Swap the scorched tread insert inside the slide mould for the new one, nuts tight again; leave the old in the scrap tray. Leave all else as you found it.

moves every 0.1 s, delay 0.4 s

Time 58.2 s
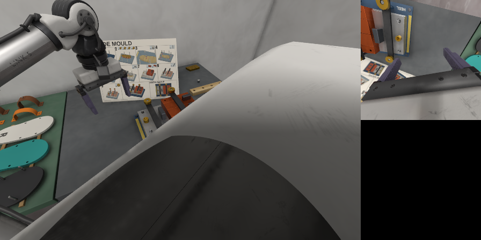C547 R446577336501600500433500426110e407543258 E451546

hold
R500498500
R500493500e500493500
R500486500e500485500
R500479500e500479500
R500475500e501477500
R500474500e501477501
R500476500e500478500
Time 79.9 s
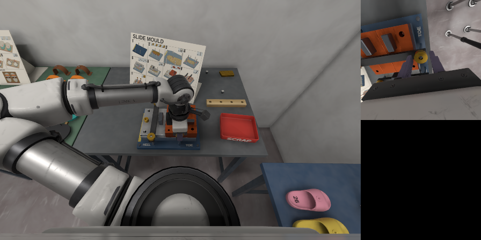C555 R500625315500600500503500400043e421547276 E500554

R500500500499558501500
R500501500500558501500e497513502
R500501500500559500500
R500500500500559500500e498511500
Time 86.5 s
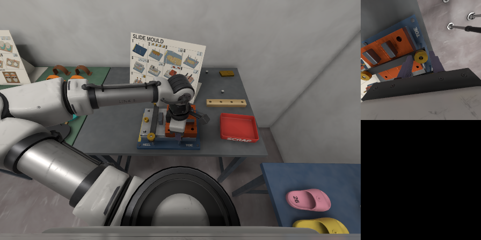C555 R500625315500600500462500408043e420550276 E500554

R500500501499559501500
R500500500500559500500e499511501
R500500500500559500500
R500500499500559501500
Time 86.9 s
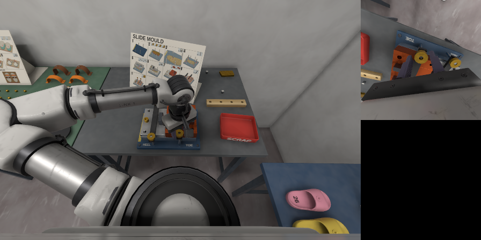C555 R500625315500600500406500467043e419555277 E500554

R500500500500559501500e499510502
R500500500499559500500
R500500500499558501500e499508502
R500501500500558500500
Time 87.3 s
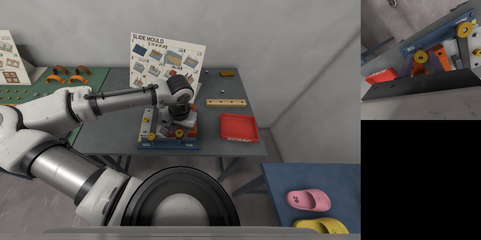C555 R500625315500600500413500549043e418560278 E500554

R500500500500559500500e499509500
R500500500500559500500
R500500500500559501500e500507502
R500501500500559501500
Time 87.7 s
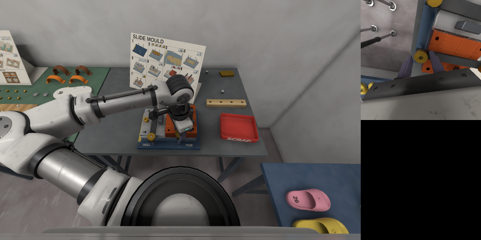C555 R501625315500600500478500598043e418565278 E500554

R500500500500559500500e501508501
R500500500500559500500
R499500500500559501500e499506500
R500500500500559501500
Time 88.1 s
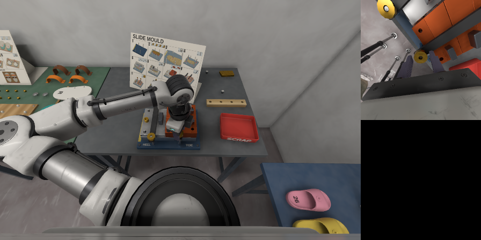C555 R500625315500600500559500581043e418568279 E500554

R501500500499558500500
R500500500499558500500e501508501
R500500500500555500460
R500500500500536500460
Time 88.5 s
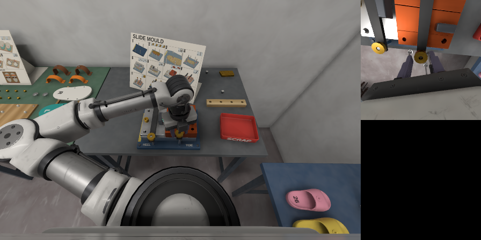C555 R500626315500600500600500509043e417572279 E500554

R500500500500514500460
hold
R500500500500500500466
hold
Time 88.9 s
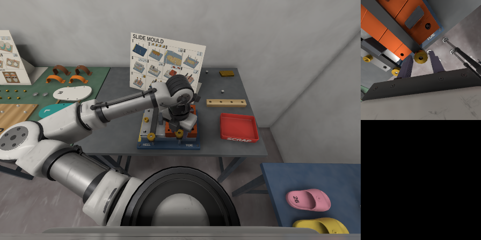C555 R500625315500600500576500435043e417575279 E500554

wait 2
R500500500500476500500e499493499
R500500500500453500500
R500500500500442500500e499491499
R500500500500441500500
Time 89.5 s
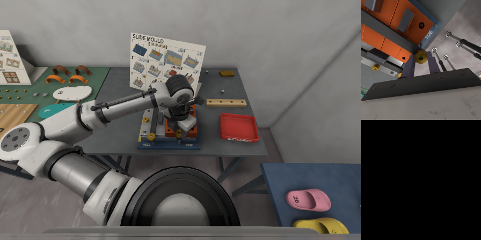C555 R500625316500600500573500432031e418575279 E500554

R500500500500441500500
R500500500501441500500e501492500
R501500500501441500500
R501500500501441499500e500490498
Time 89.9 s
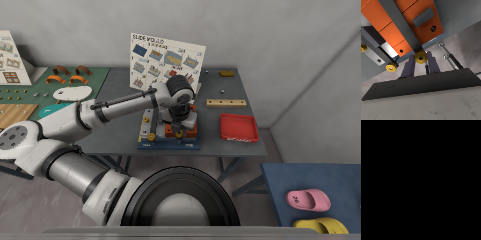C555 R500625316500600500599500488031e418571279 E500554

R501500500501441499500
R501500500501441500500e500490499
R501500500501441499500
R501500500501442499500e500490497
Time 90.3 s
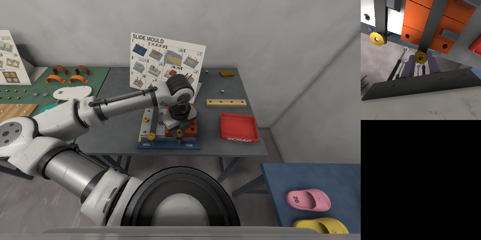C555 R500625316500600500574501567031e418568279 E500554

R501500500501442500500
R501500500501441500500e501488499
R501500501501441500500
R501500501501441500500e500489498
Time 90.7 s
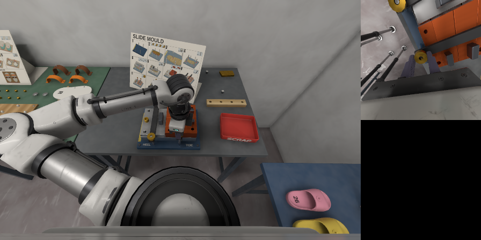C555 R500625315500600499499501600031e418564278 E500554

R501500501502441500500
R501500501502441500500e502486498
R501500501501441500500
R500500501501441500500
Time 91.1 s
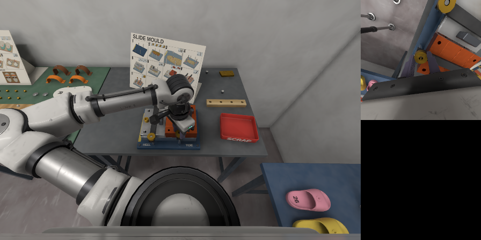C555 R500625315500600499425501566031e418560278 E500554

R500499501501441500500e504486499
R500499501501441500500
R500499501501441500500e505484499
R500499501501441500500
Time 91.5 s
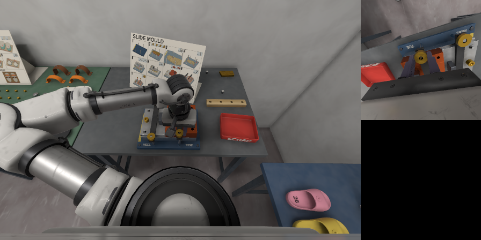C555 R500625315500600499401500487031e419555277 E500554

R500499501501441500500e505483498
R500499501501445500512
R500499500501465500500
R500499500501486500500
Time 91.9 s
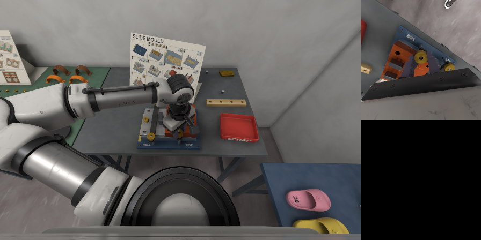C555 R500625315500600499435500424031e420551277 E500554

hold
R500500500500504500500
R500501500500524501500
R500501500500546501500e496510502
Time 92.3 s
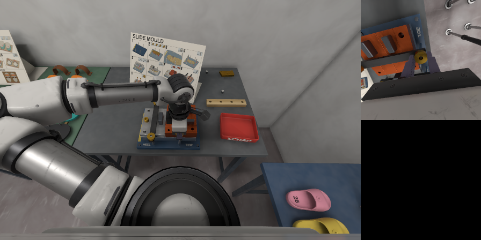C555 R500625315500600500503500400041e421545276 E500554

R500500500500557500500
R499500500499559500500e496513501
R500500500499560501500
R500500500500560501500
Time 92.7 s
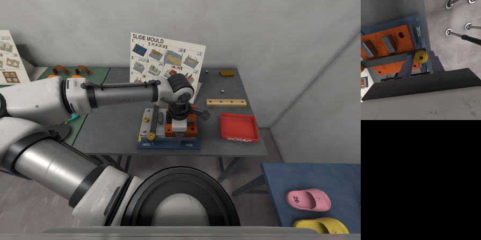C555 R500625315500600500482500402043e421548276 E500554

R500500500500560500500e497513500
R500500500500559500500
R500500500500559501500
R500501500500560501500e500511503
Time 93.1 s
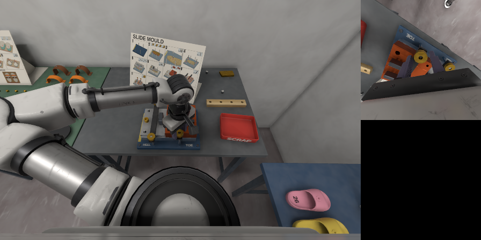C555 R500625315500600500414500449043e419554277 E500554

R500501500499560501500
R500500500499560500500
R500500500500559500500e499509500
R500500500500559500500
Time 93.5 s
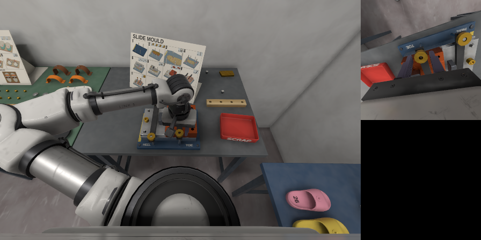C555 R500625315500600500405500532043e418559277 E500554

R500500500500560501500
R500500501500560501500e499511502
R500500500500560500500
R500500499499559500500e500509501
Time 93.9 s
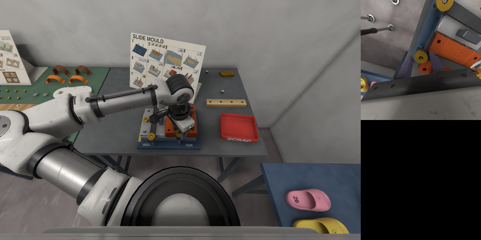C555 R500625315500600500462500592043e418563278 E500554

R500500500500559501500
R500500500500560501500e501505502
R500500500500560500500
R500500500500556500460
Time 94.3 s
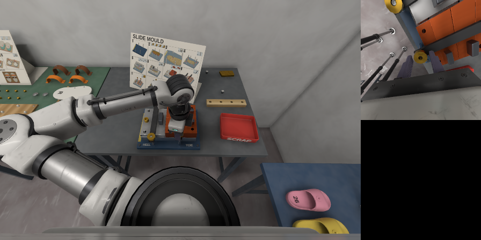C555 R500625315500600500545500589043e417568278 E500554

R500500500500536500460
R500501500500514500460
hold
hold
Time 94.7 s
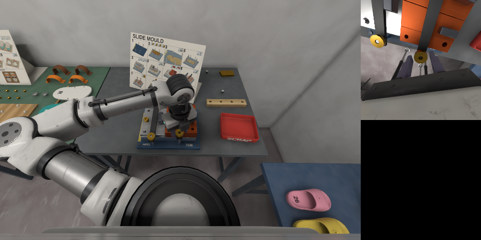C555 R500624315500600500597500525043e417571279 E500554

R500500500500500500469
hold
hold
R500500500500476500500e502491501
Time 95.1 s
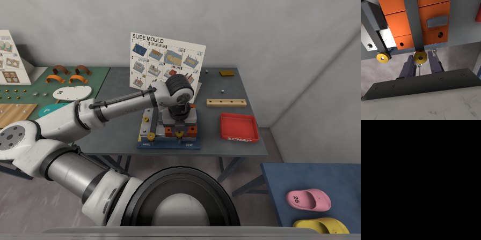C555 R500625315500600500600500503031e417572279 E500554

R500499500500453500500
R500499500500443500500
R500499500500443500500e500492500
R501499500500442500500
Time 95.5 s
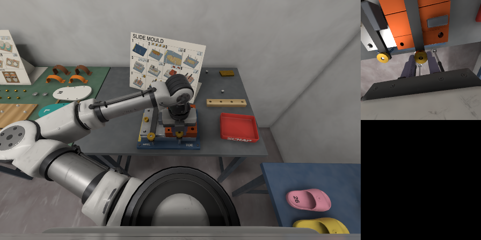C555 R500625315500600500599500515031e417571279 E500554

R501499500501442500500e501488500
R500498500501442499500
R500498500501442499500e501488497
R500498500501442500500
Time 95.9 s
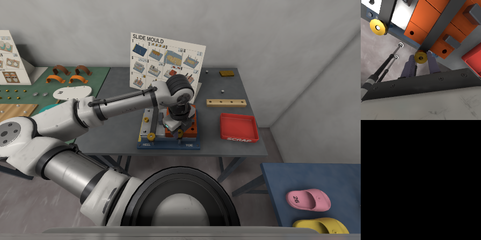C555 R500625315500600500556500583031e418568279 E500554

R501498500501442500500
R501498500501442500500e501488499
R500497500501442500500
R500497500501442500500e501485497
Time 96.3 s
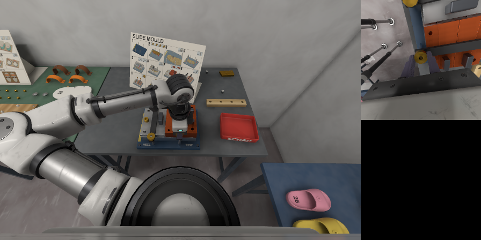C555 R500625315500600499477501597031e418563278 E500554

R500497500501442500500
R500497500501442500500e503485498
R500497500501442500500
R500497500501442500500e503484497
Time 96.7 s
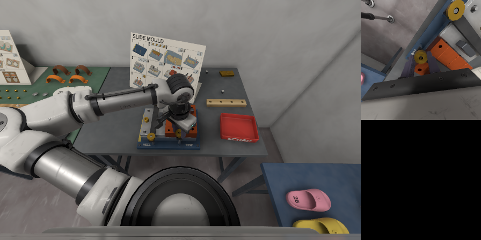C555 R500625315500600499412501548031e418559277 E500554

R500496500501442500500
R500496500501441500500
R500497500501445501500e504483499
R500500500500465500500
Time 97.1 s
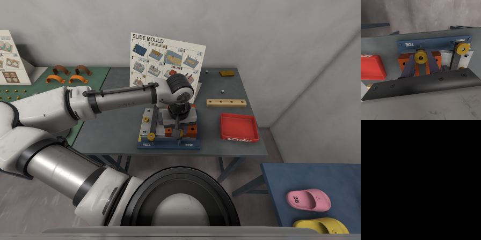C555 R500625315500600499405500468031e419554276 E500554

hold
R500500500500498500500
hold
R500500500500500500500
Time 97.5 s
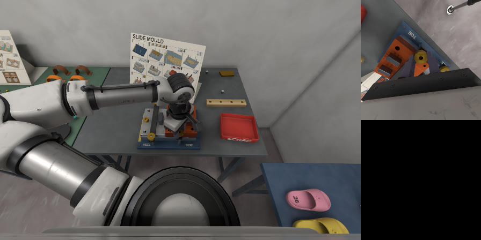C555 R500624315500600500450500414031e420548276 E500554

R500498500
R500491500
R500483500500501500500
R502479503500506500500
